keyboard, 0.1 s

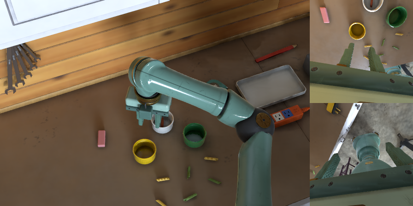R 536 1109 565, 0 100 0, 92 0 -40, 110. L -29 1173 754, 0 100 0, 98 0 -21, 35. Camera 1362, -1 82 57, 100 1 0

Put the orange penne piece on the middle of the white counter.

L> d6 f11 w19 q1 x13
